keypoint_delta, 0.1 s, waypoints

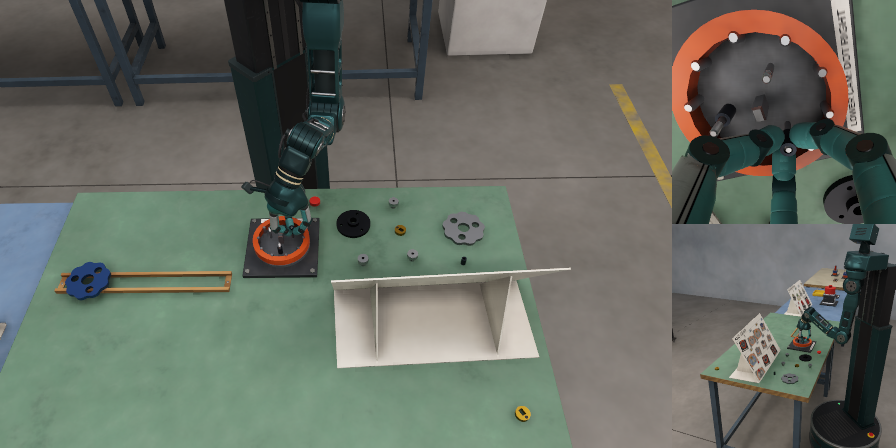R -144 998 812, 0 100 0, 72 0 70, 6, tips 0 -9 152, 12 7 152, -10 6 152. Base. Camera 1859, -3 77 64, 100 4 0

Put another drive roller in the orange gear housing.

R500499501497501495503501501t500499500i501501500m499501500 B500500500
